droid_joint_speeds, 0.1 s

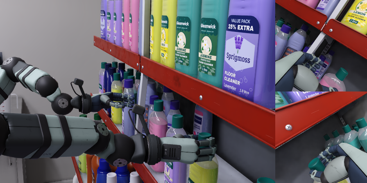R joints 148 34 29 99 20 37 54, 686 -254 218, 86 50 -9, 50 -87 4, 26, tips 14 22 104, 17 61 105, 4 60 105, -10 61 102. L joints 137 35 65 116 53 49 65, 602 102 218, 77 -63 -9, -64 -77 -4, 60, tips 13 -3 104, 18 -75 106, 3 -75 105, -11 -76 102. Torso joints 786. Camera 318 -917 513, 29 93 -24, 95 -30 1

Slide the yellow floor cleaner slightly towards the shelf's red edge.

[-0.01, 0.00, 0.00, -0.01, -0.01, -0.01, 0.00, 0.66, 0.010, -0.010, -0.007, 0.000, 0.000, 0.000, -0.001, 0.010, 0.000, 0.000, 0.000, 0.000, -0.01, 0.00, 0.00, -0.01, -0.01, 0.00, -0.01, 0.26, 0.000, 0.000, 0.000, 0.000, 0.000, 0.000, 0.000, 0.000, 0.000, 0.000, 0.000, 0.000, 0.000]
